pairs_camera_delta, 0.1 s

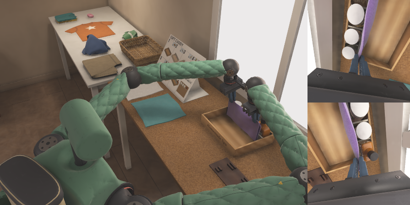R 494 83 1409, 23 73 64, 89 -43 17, 6. L 418 -16 1548, 23 74 64, -89 43 -17, 6. Base. Camera 1057, -4 -81 -59

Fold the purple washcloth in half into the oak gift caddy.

R: position x=-1 y=+0 z=+0 grip=+2 | L: position x=-1 y=+0 z=+0 grip=+2 | base forward=+0 left=+0 turn_left=+0.0
